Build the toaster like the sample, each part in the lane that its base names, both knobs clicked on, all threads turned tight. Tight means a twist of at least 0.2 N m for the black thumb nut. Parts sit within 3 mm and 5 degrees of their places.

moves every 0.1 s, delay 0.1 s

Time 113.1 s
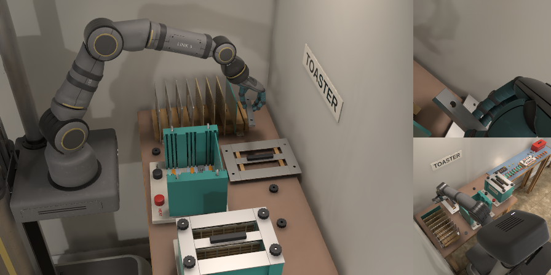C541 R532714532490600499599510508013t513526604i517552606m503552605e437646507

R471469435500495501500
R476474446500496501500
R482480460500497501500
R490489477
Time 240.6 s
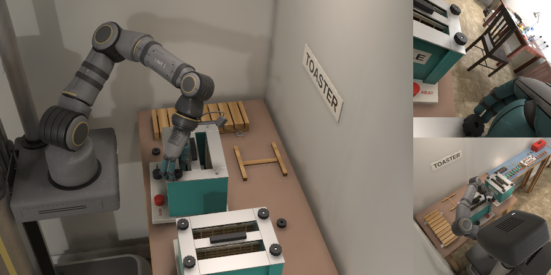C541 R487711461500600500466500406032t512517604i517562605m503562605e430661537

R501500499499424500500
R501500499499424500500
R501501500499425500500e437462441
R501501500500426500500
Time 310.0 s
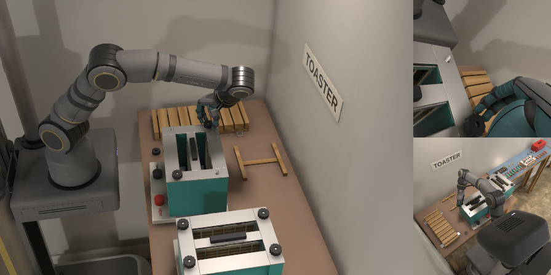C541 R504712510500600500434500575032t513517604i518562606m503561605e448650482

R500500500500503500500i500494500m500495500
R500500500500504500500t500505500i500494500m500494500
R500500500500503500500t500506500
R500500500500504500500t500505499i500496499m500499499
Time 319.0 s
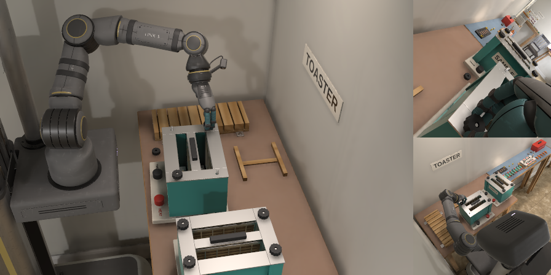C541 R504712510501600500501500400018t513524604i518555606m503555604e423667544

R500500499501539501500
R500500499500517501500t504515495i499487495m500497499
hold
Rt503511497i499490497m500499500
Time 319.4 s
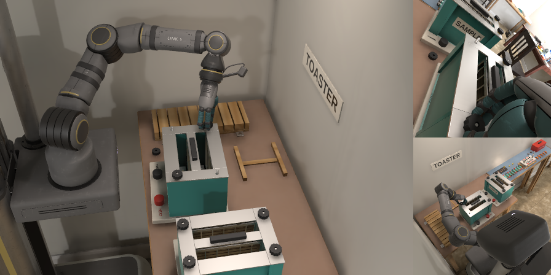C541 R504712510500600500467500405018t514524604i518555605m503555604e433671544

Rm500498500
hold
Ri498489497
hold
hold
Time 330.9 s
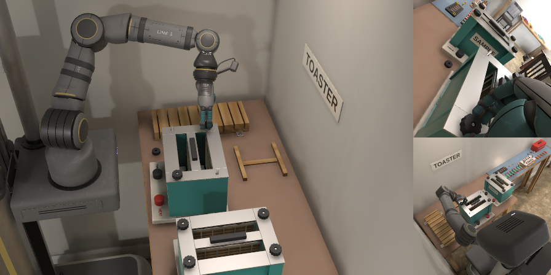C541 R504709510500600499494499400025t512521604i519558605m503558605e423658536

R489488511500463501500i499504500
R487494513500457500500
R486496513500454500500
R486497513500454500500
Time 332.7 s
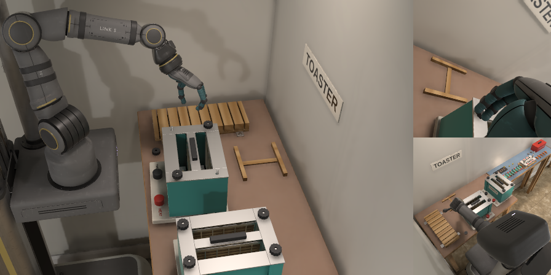C541 R492703521500600499592500460036t513515604i518563606m503563606e393643509

hold
hold
B500497500
B499485499
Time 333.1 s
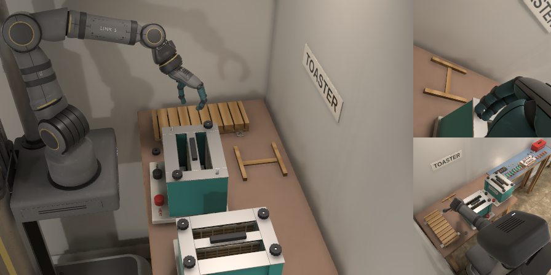C541 R492703521500600499592500460036t513515604i518563606m503563606e393643508

B498469499
B498455498
B497447498
B497447498
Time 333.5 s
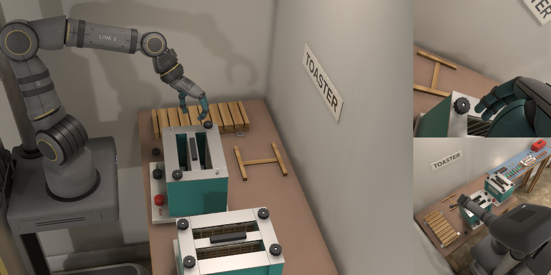C541 R495703504500600499591500459036t513515604i518563606m503563606e395643492

B498455498
B499469498
B499486499
hold
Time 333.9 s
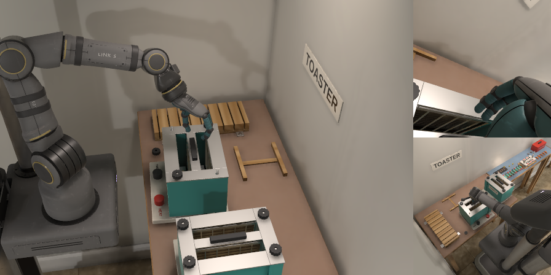C541 R498703489500600500591500459036t513515604i518563606m503563606e398643479

R500500503500500500500
hold
hold
hold
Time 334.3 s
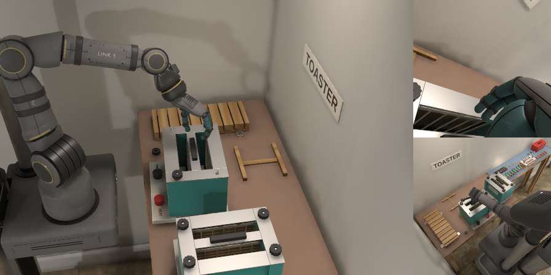C541 R497703490500600499591500459036t513515604i518563606m503563606e397643479

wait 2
R500500500
R499499503501500500500
R496498507e498499494
R493497511502499501500e498497489
R490497515503499501500e498496484
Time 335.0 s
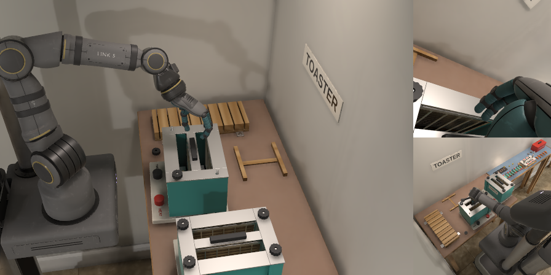C541 R496702492500600500591500459036t513515604i518563606m503563606e397643478

R487497518504499502500e498496482
R485497520504499502500e499496479
R482497522504499502500e501496477
R481498524504499503500e503496475
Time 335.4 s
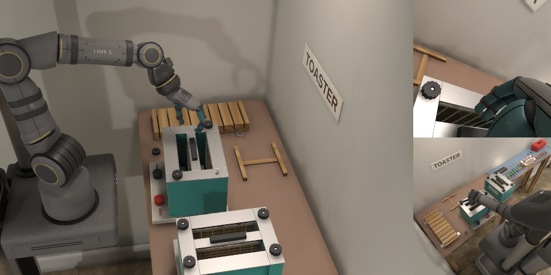C541 R491701498498600504592503460036t513515604i518563606m503563606e396641471

R479499525504500503500e506496475
R478501525503500503500e510496476
R477502524501500503500e512495477
R476503523500500503500e515496480
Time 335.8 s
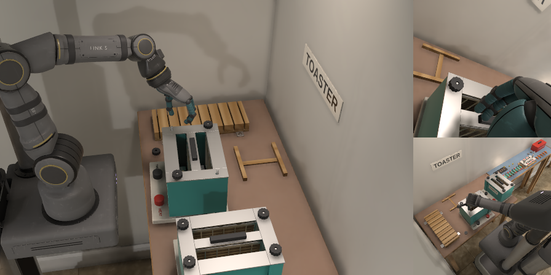C541 R483701507495600508592508461036t513515604i518563606m503563606e399640463

R476504522e517496483
R477504520498501502500e518497486
R478505519e519497490
R480505518497500500500e519498494
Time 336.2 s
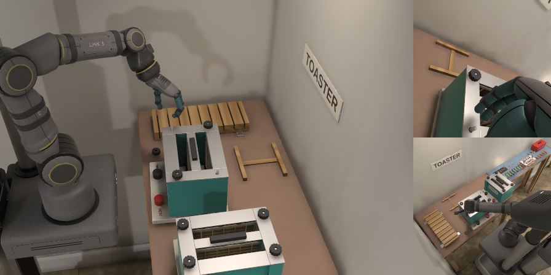C541 R475702514493599507591509460036t513515604i518563606m503563606e405639458

R481505516497500498500e517498497
R483504514496500497500e515499499
R485503513496500497500e513499501
R487502511497500497500e511499503
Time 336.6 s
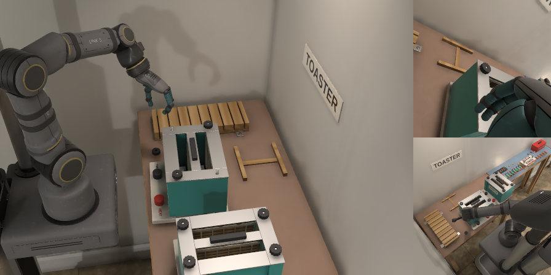C541 R468704519495600503591506460036t513515604i518563606m503563606e411638457

R489502509498500497500e509499503
R492502506498500497500e507499502
R495501504
R497500502499500498500
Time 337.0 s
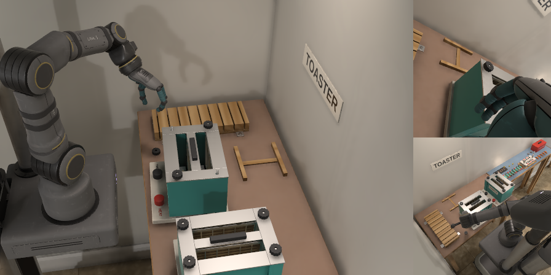C541 R464705522499600500591501460036t513515604i518563606m503563606e413638458

hold
R500500500
hold
hold
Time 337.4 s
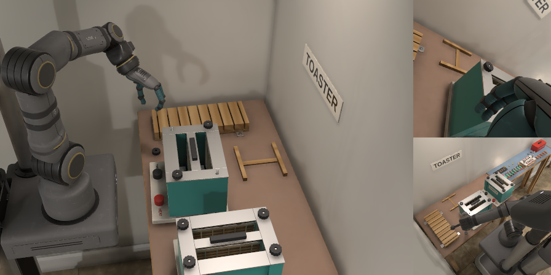C541 R464705522501600500591499459036t513515604i518563606m503563606e413638459

hold
R501512499
R501525499500500501500
R501544500
R501556500
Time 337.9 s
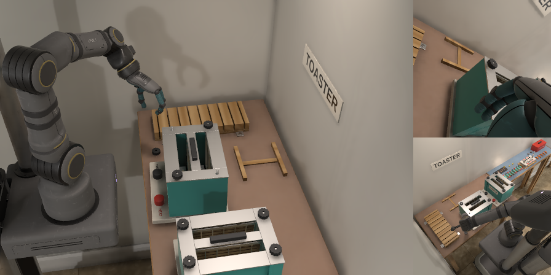C541 R464712522500600500591500459036t513515604i518563606m503563606e414638461

R501564500
R501564499
R500554499
R500540499
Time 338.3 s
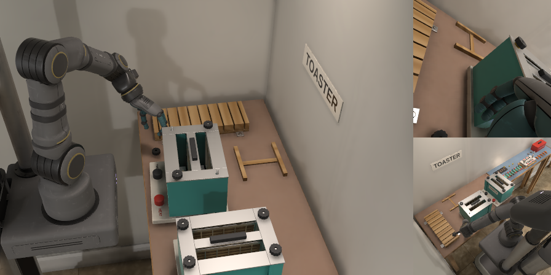C541 R464733522500600499591500459036t513515604i518563606m503563606e419639471

R500522499
hold
R501502499501500500500
hold
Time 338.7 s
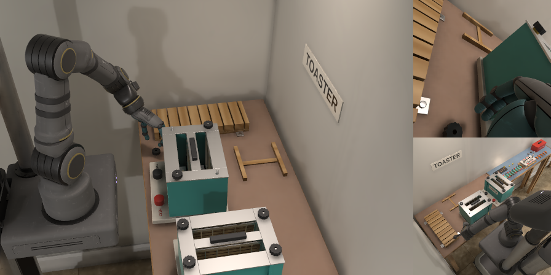C541 R464739522500600500591500459036t513515604i518563606m503563606e420640475

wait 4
R501499500
hold
hold
hold
R502512500
R502524501
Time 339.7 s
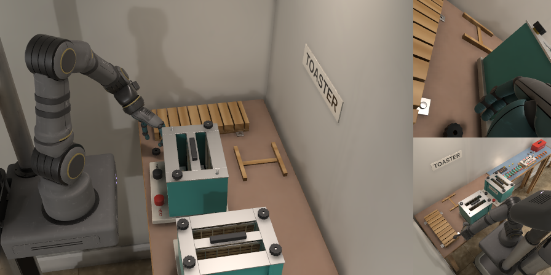C541 R464739523500600500591500459036t513515604i518563606m503563606e420640475

R502532501
R502529501
R501519500
hold
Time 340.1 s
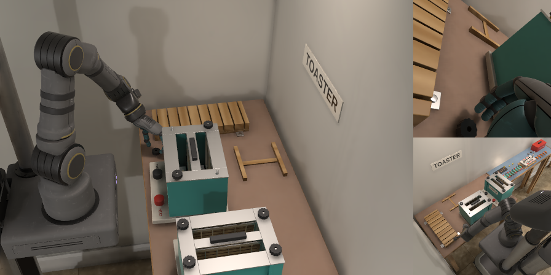C541 R464748523500600500591500459036t513515604i518563606m503563606e424642483

hold
hold
hold
R501501499t500506500i500494500m500494500
R501502499t500512500i500488500m500489500
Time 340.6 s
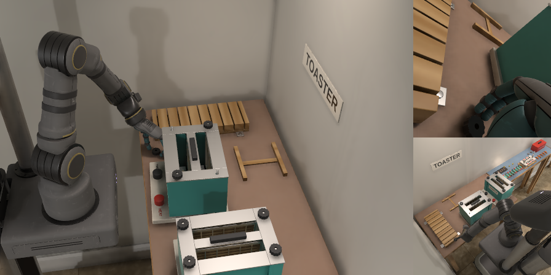C541 R464750523500600500591500459034t513515604i518562606m503562606e424642483

Rt500504499i500497499m500498499
Rt500509498i500494498m500497498
Rt500502499i500497499m500498499
Rt500507499i499492499m500495499
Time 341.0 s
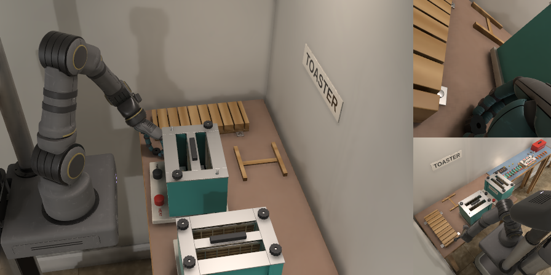C541 R465750523500600500591500459021t513523604i518556605m503557605e424643484

Rt501513497i499489498m500493499
Rt502516496i499489497
hold
R500499499
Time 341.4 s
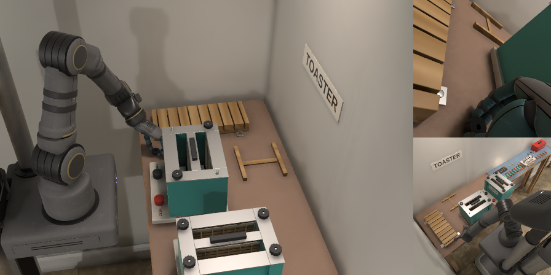C541 R465750523500600500591500459019t513523604i517553605m503554605e424643484

R500498499
R500494499
R501484499
R501470499
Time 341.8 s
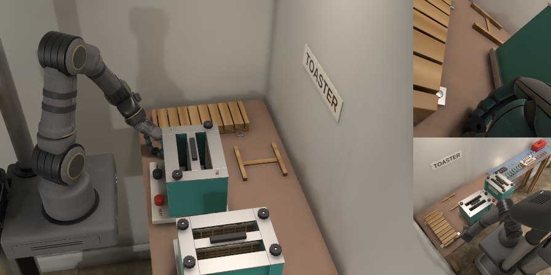C541 R464748523500600500591500459019t513523604i517553605m503554605e423642482

R501451500
R501437499
R502427499500499500500
R504424496499497500500
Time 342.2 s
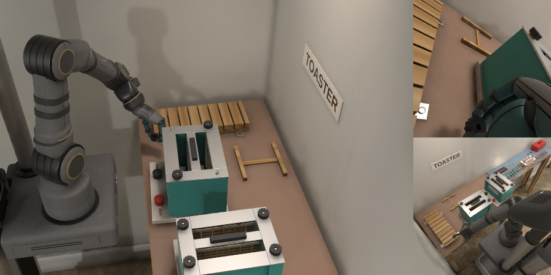C541 R465730523500600501591500460018t513523604i517553605m503554605e418639469

R511428491499488500500
R520436483500478500500e480502451
R529455475500467500500e481506448
R535474469500460500500e484509450
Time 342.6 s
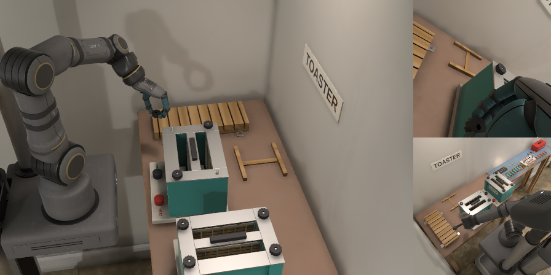C541 R470707519500600501598501479018t513523604i517553605m503554605e411639453

R537489467500457500500e488511455
R537495465500455500500e495512458
R536498465500455499500e504514459
R535498463500455499500e514516457
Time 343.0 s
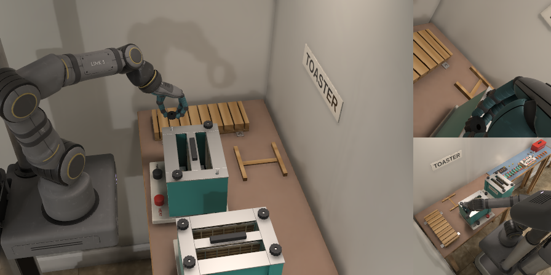C541 R482704508499600500595501530018t513523604i517553605m503554605e410643438

R534498462500455499500e525522453
R532498461500455499500e535529449
R530500459499455499500e543538448
R529501458499455499500
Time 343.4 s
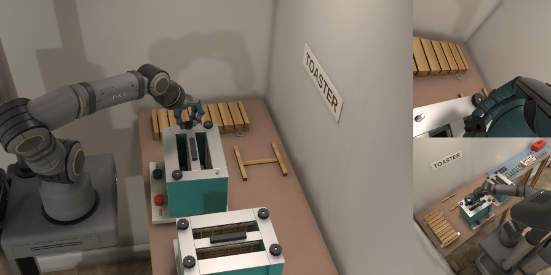C541 R493703496500600501568500574018t513523604i517553605m503554605e420652422

R527502457499455500500
R526501457499455500500t501515495m500494498
R524501456500455500500
R522500455500455500500
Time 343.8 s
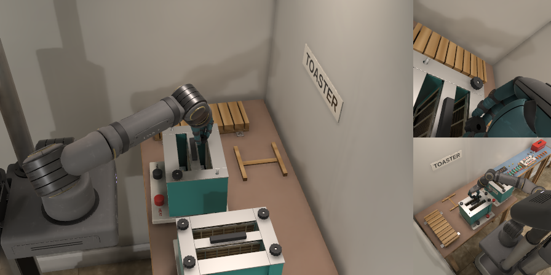C541 R503704482500600500522500598018t513523604i517553605m503554605e437667411

R520500455500456500500
R519500457499458499500
R515502466499467499500
R510505477499477499500e520505511
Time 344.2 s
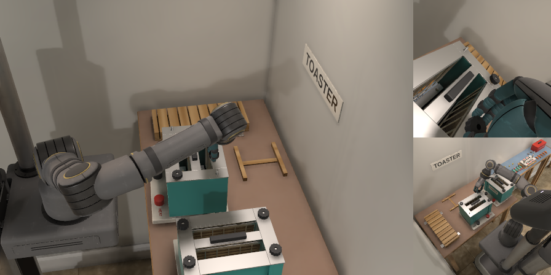C541 R510704468500600501473499596018t513523604i517553605m503554605e450677413

R505504488499488500500e509500507
R502502494e503497504
Re501498502
hold
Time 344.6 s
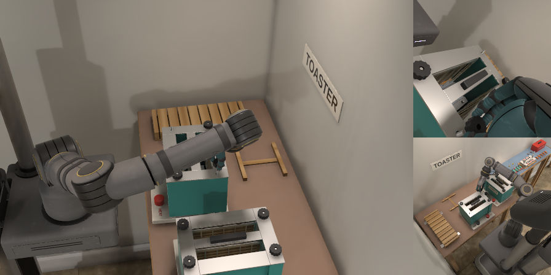C541 R511706465499600500463500593018t513523604i517553605m503554605e453677415

hold
hold
hold
Rt500515496m501494498
R500500501
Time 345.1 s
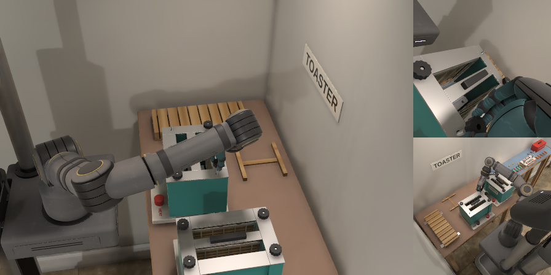C541 R511705465499600500463500593018t513523604i517553605m503554605e453677415

hold
hold
hold
R498503497501499499500
R497506495501498498500
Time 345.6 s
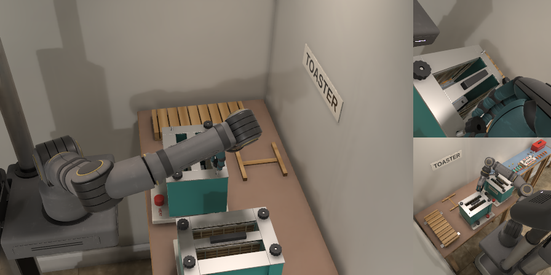C541 R511706465500600500463500593018t512523604i517553605m503554605e452677415

R497507495
R499505498
R500504501
R501503503
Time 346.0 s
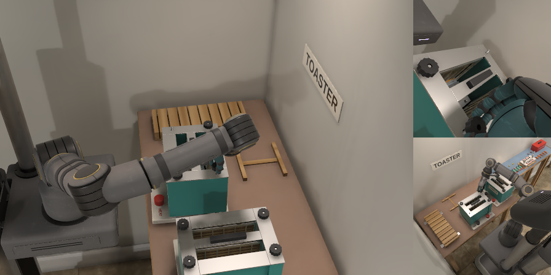C541 R510708464501600501462500592018t512523604i517553605m503554605e451678413

R500503502
R500502502
R501502500
hold
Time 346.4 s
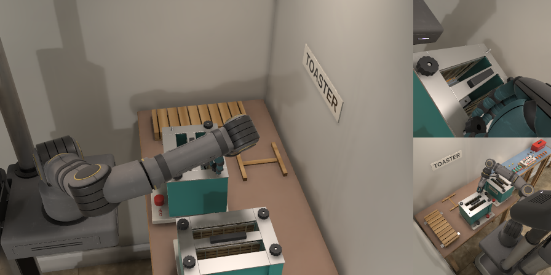C541 R510709464501600501462500592018t512523604i517553605m503554605e451678413

R501502500500500499500
R501503500
R500502500
hold
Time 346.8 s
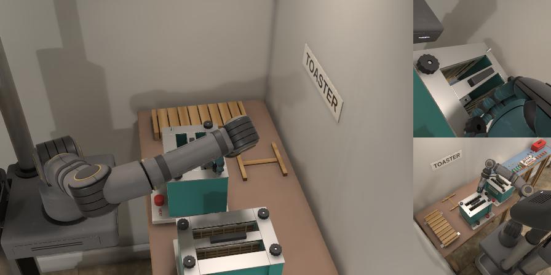C541 R511709464502600501462500592018t512523604i517553605m503555605e451678413

hold
R500502500t503517495i500490497m500493497
R500504500t503518495
R500504500i500489497
